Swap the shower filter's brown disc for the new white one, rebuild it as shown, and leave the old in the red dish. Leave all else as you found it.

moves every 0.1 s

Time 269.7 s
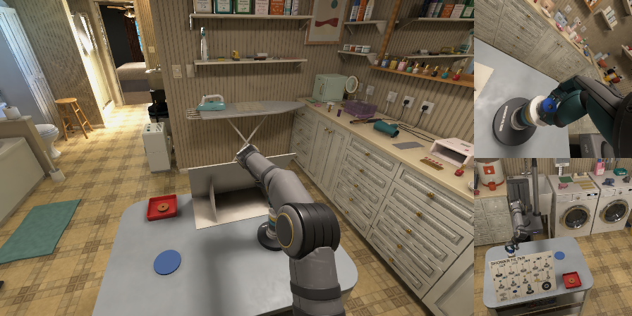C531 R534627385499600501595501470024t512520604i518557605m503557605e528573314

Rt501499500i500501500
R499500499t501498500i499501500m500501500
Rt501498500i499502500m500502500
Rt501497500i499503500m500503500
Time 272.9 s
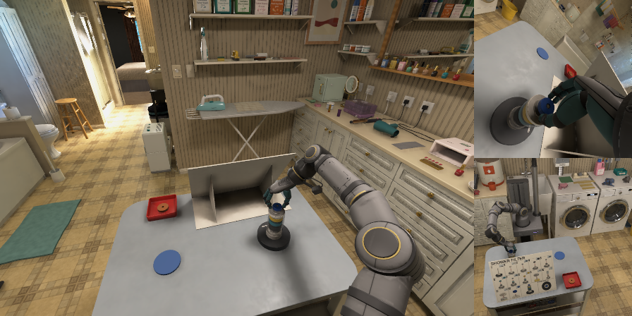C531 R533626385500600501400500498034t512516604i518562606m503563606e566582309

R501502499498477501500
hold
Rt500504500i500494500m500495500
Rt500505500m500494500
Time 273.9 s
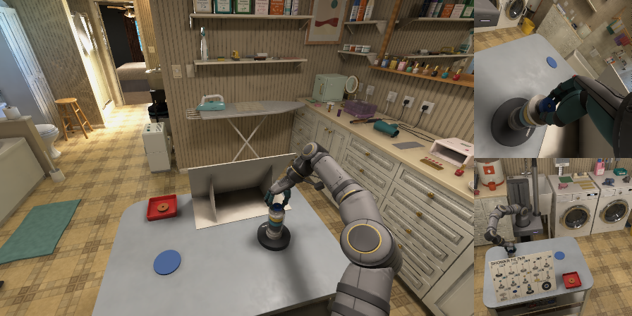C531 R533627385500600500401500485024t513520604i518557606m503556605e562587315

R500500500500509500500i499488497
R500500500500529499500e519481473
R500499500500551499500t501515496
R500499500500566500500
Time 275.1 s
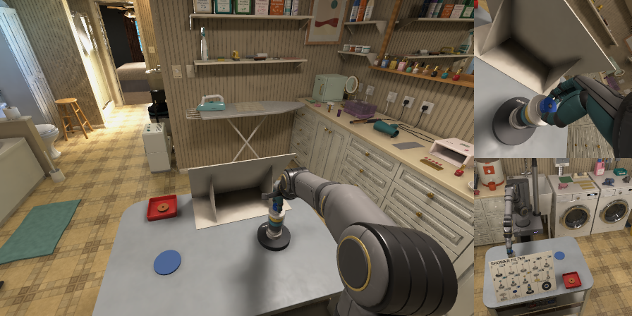C531 R534627385499600499508501600022t510521604i519557605m503556605e540555286

R500499500501568499500
R500499501501572498500
R500499501501574498500e488519542
R499499501500575498500
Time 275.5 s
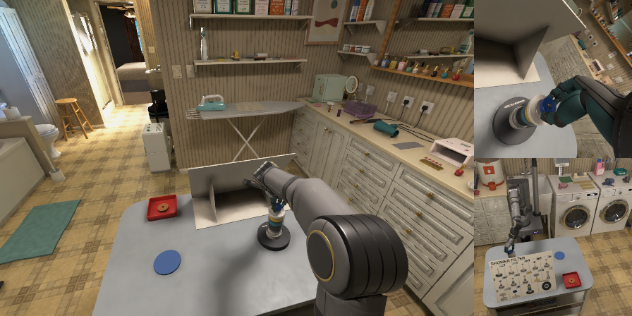C531 R534627385498600500574502567022t511521604i519557605m503556605e533557293

R499499501500575498500t506520494i498484495
R499500501500575498500
R499500501499573498500t506518495i499486496
R499500500499558499500t503508498i500494498m500498499
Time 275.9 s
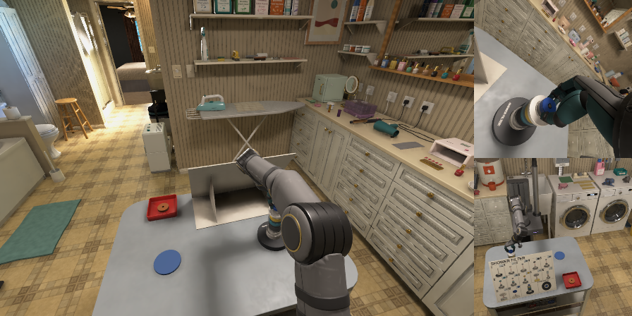C531 R534627385499600501600501491023t511521604i518557605m503556605e529568310

R499500500499535499500t499500500i501500500m500501500
Rt500499500i500501500
Rt501498500i500501500m500501500
Rt501498500i500502500m500502500
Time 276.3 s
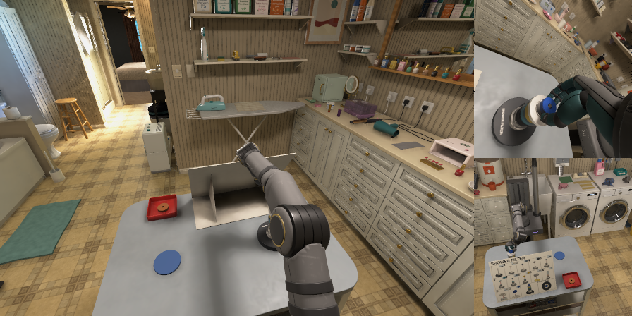C531 R534627385500600500592500461026t511519604i519559605m503558605e527576317

Rt501496500i500504500m500504500
Rt501497500i500504500m500505500
Ri499502500
hold
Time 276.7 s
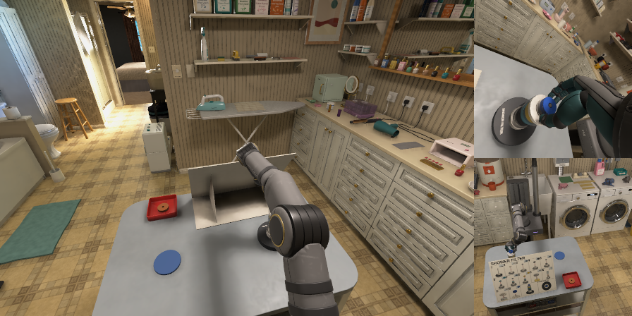C531 R533627385500600500592500461034t512516604i518563605m503563605e527576317

hold
hold
R501499501500478500500t501500500
R501499501500455500500e512465467
R501499500500435500500
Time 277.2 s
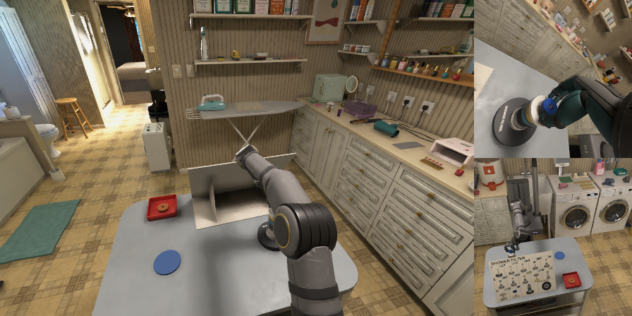C531 R534627385500600500599500487034t513516604i518563605m503563605e528572313

R500499499500428500500
R500499499500426500500
R499499499500426501500
R500499499500427501500
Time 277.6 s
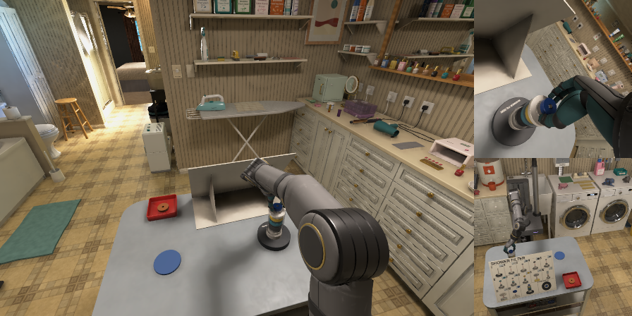C531 R534627385500600499584500555034t513516604i518563605m503563605e533558296

R500500499500429501500
R500500500501433501500
R501499501501437501500
R502499502501439501500e535504496
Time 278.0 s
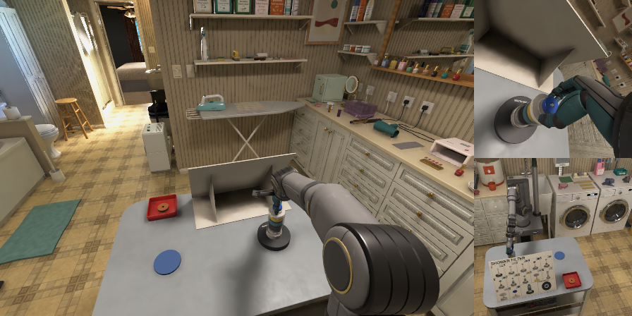C531 R533628385501600498514502599035t513516604i518563606m503563605e537554286

R502498503501437501500
R502497503501434502500
R501496503501431503500
R501495502501428503500
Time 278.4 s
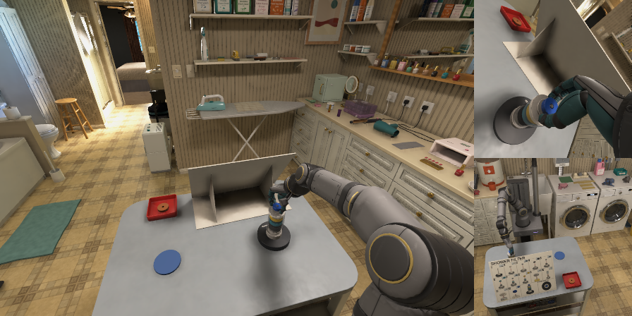C531 R533627385502600499444502583034t513516604i518563606m503563605e554560289

R501496502501427503500
R502498501500426502500
R502500501499426502500
R501501500499433501500
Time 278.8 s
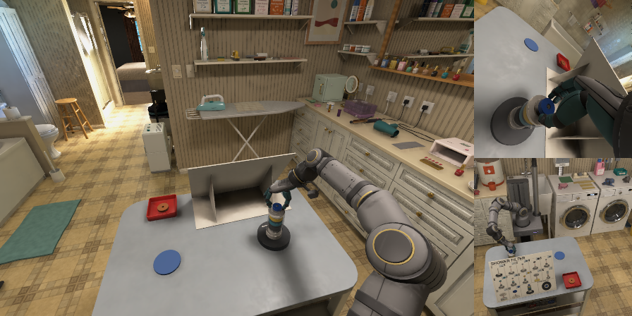C531 R533626385501600501401501516034t513516604i518563606m503563605e566577303

R501502500498453501500
hold
hold
Rt500503500i500496500m500496500
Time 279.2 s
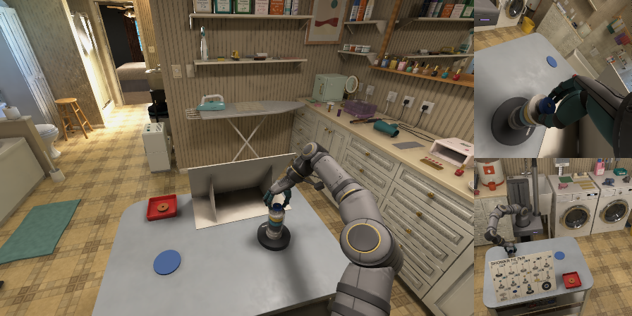C531 R533627385500600500401500486034t513516604i518563606m503563605e562586314

Rt500504500i500494500m500495500
Ri500494500m500495500
Rt500504500i500497500m500495500
R500500500t500504500i500496499m500499500
Rt501512498i500491498m501498499
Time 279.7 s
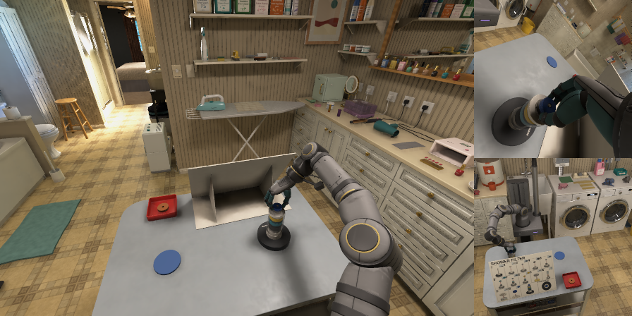C531 R533627385500600500401500486026t513519604i518558606m503557605e562586314

Rt502519495i500487496m501496498
Rt502519494i499487496
R500500500500506500500t501517496m500495499
R500499500500527500500t502514497i499489497
R500499500501549500500m500496499e522465455
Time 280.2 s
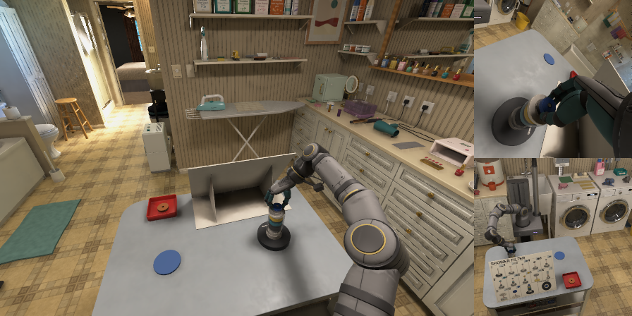C531 R533627385501600500400501499024t513520604i518557605m504556605e563585313

R500499500501566500500
R500500499501572500500t502516496i499488497
R500500499500574501500t502519495i499487497m500496499
R499501499500574501500t503521494i499486496m500495498
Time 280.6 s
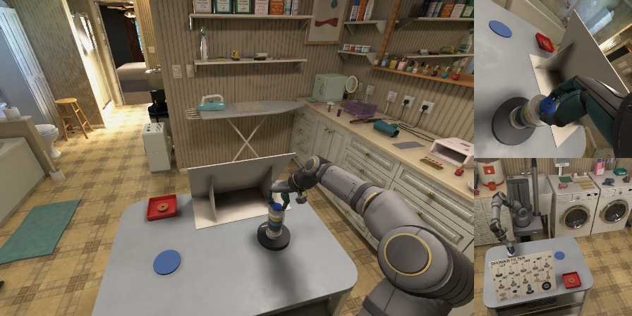C531 R533627385501600499428501570024t512520604i518557606m503556605e564569295

R500502500500573500500
R500501500500571500500
R500500500501567500500
R500500500501564500500
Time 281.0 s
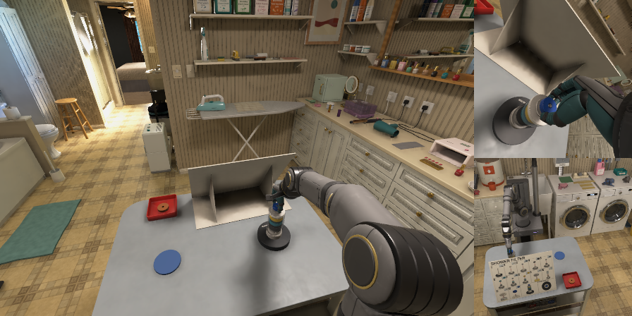C530 R534627385500600498497502600023t512520604i518557606m503556605e544556286

R499500500501564500500
R499500500501568499500
R500499501501572498500
R500499501501574497500
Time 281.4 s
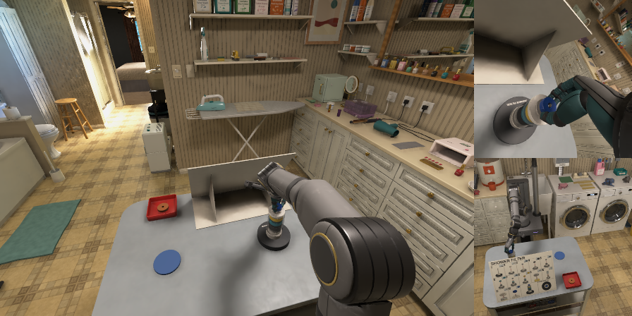C531 R533627385498600499566502575023t512521604i518558606m503556605e534555289

R500499502501575497500e488525550
R500500502500575498500
R500500502500575498500
R500500501500574499500t505519494
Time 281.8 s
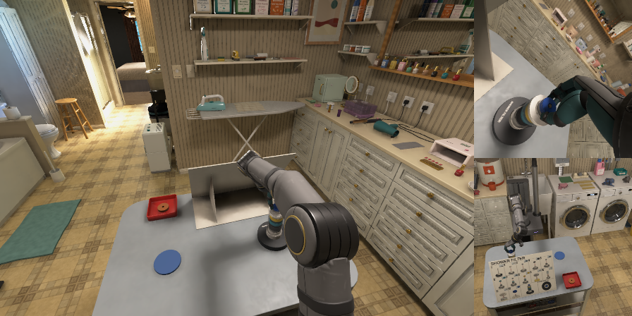C530 R534627385499600500600501503023t511520604i518557606m503556605e530564305

R499500501500560498500t503510498i500493498m500498499
R500500500499538499500t501500500i500501500m501500500
R500500500499517499500t500499500i500501500m500501500
R500500500t500498500i500501500m500501500
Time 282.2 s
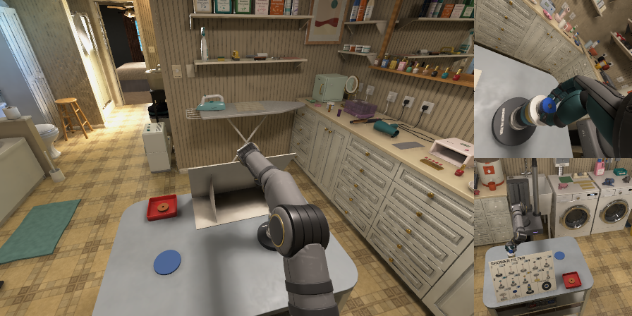C531 R534627385500600500592500461027t511518605i518559606m503558605e527576316

Rt501498500i500502500m500502500
Rt501497500i500503500m500503500
Rt501497500i500504500m500504500
hold
Rt501500500i500501500
hold
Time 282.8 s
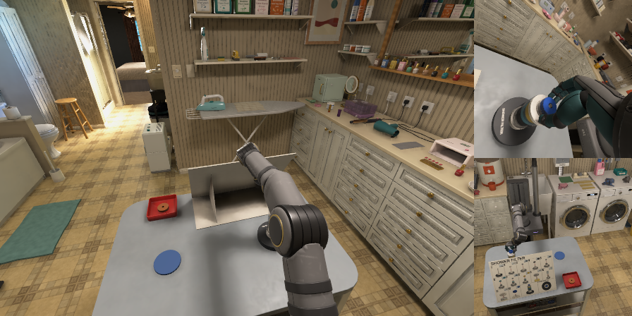C531 R533627385500600500592500461035t512515604i518563606m503562605e526576317

hold
R501499500500477500500
R501499501500454500500
R501499500500435500500e516452450
R500499499500428500500
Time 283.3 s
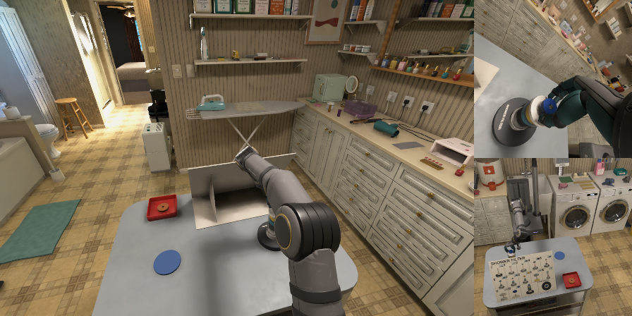C531 R534627385500600500600500497034t513516604i518563606m503562605e528568309

R500499499500427500500
R499499499500426501500
R500500499500426501500
R500500499500427501500
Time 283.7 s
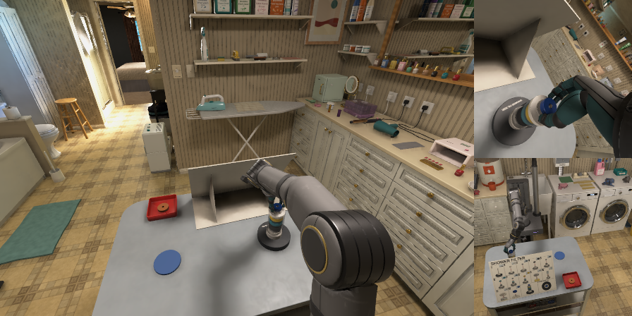C531 R533627385500600499571501571034t513516604i518563606m503562605e534557292

R501500500501431501500
R501499501501435501500
R502499502501438501500e535504496
R502498503501437501500
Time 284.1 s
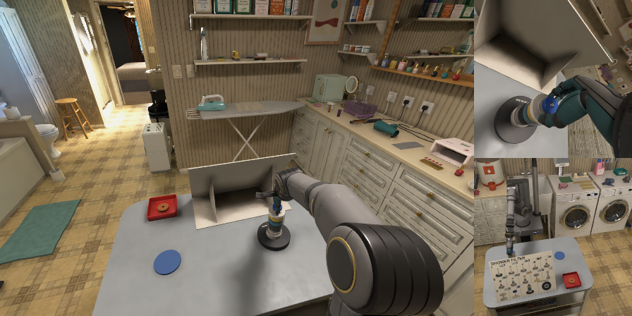C531 R533628385501600498504502600034t513516604i518563606m503562605e539555286

R501497503501434502500
R501496503501431503500
R501495502501428503500
R501496502501427503500
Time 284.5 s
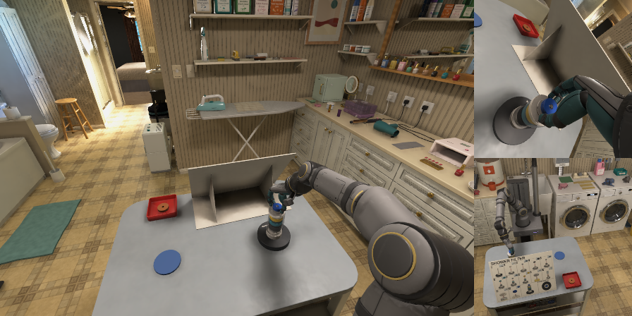C531 R533627385502600499435502576034t513516604i518563606m503562605e559563292

R501498501500426503500
R501500501499426502500
R502502500499434501500
R501503499498455501500
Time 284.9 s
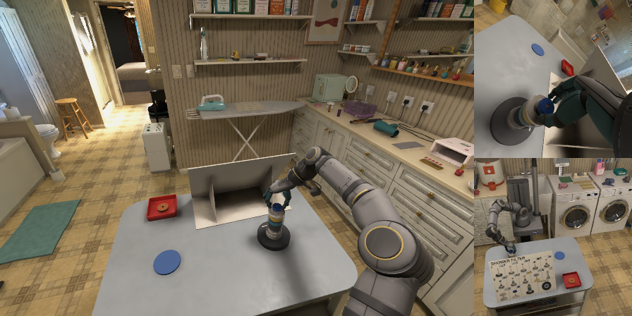C531 R533626386501600501400501505034t513516604i518563606m503562605e564581309

hold
hold
Rt500505500i500494500m500496500
Ri500493500m500495500
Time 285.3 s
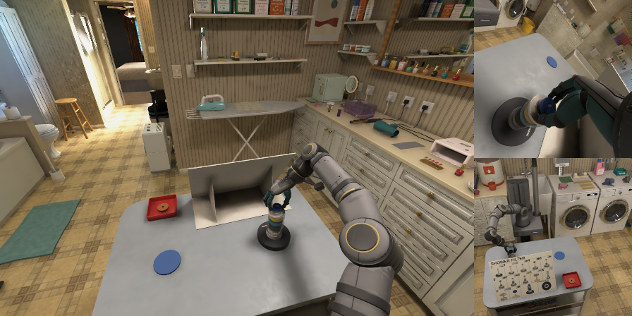C531 R533627385500600500401500485033t513517604i518562606m503562605e562586314

R500500500500500500500t500505500i500493500m500495500
Rt500499500i500498499m500495500
Rt500507498i500494498m500499499
Rt501515497i499489497m500498499
Rt501517496i499488497m500497498
Rt501514497i499489498
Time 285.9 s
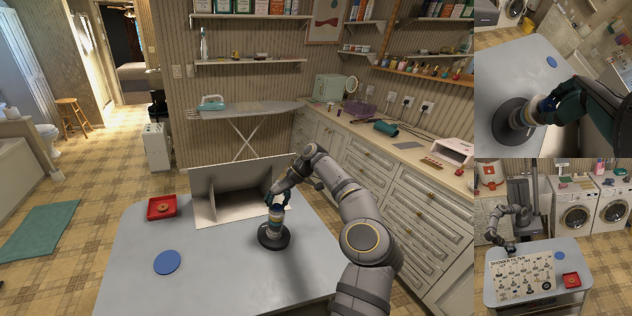C531 R533627385500600500401500485024t513520604i518558606m503557605e562586314

R500499501500508500500t501514496i500488497
R500499501500529500500e516480474
R500499501500551500500
R500499500500567500500
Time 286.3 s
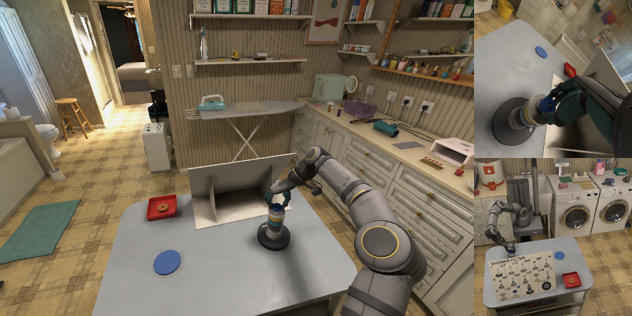C531 R533627385500600500402500518024t512520604i519557606m503556604e565581308

R500499499500572500500t502516496i498487496
R500499500500574500500t502518495i498486496m501497500
R500500500500573500500t504520494i498486495m501496499
R500501500500572499500
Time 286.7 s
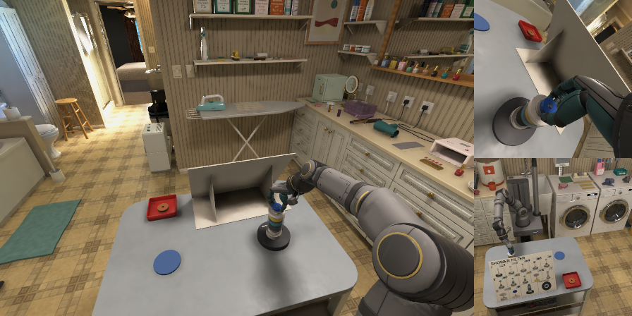C531 R533627385500600499446501584023t510521604i518557605m504556604e559563291

R501501500501569499500
R500500500501565499500i499486496
R500499500501562500500
R500499500501563500500
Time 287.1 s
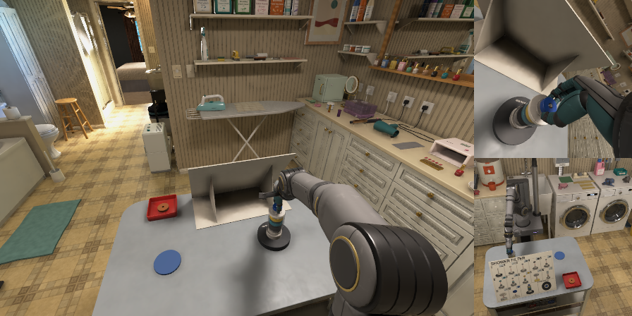C531 R534628385499600498515502599023t511522604i518558605m504557604e539555286

R500499501501567499500
R500499501501571498500
R500499501501573497500t505518495i499484495m500495499e488518541
R500499501500574498500
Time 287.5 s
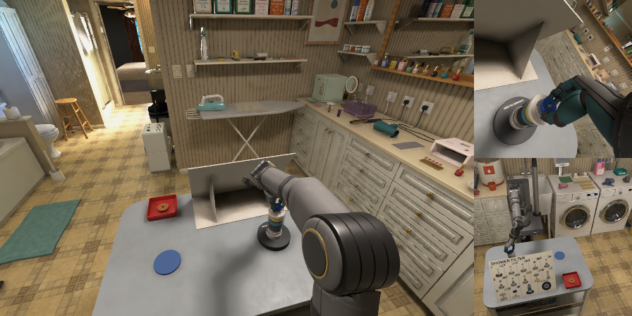C531 R534627385498600500580501560023t512521604i518558605m503556604e533556292

R500499501500574498500
R500499501499575498500
R499499501499574498500t505519494i499486496m500497499
R499499501499560498500t503510498i500493499m500499500
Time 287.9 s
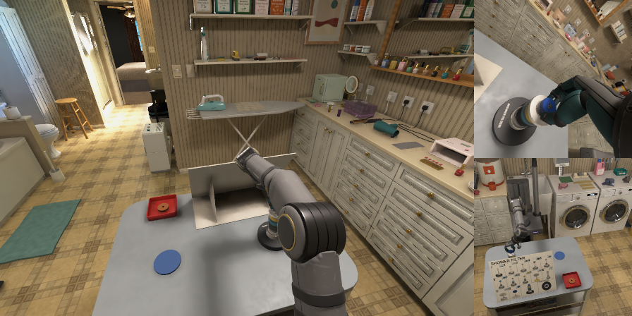C531 R534627385499600501598501483023t511520604i518557605m503556605e529568309

R499499500499538499500t501500500i500501500m501500500
Rt501499500i500501500m500501500
Rt501498500i500501500m500501500
Rt501498500i500502500m500502500
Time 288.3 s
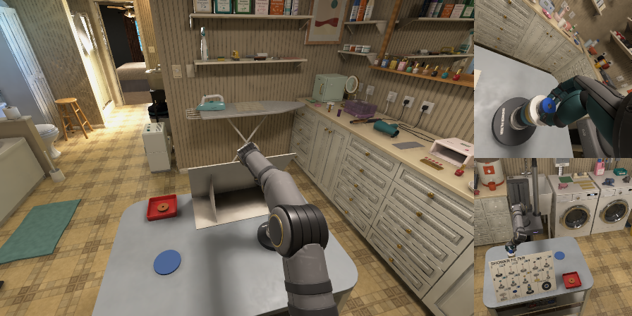C531 R534627385500600500592500460027t511519604i518559606m503558605e526576317

Rt501497500i500503500m500503500
Rt500497500i500504500
Rt500498500i500502500m500502500
Rm500502500
Rt501500500
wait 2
R501500501500477500500
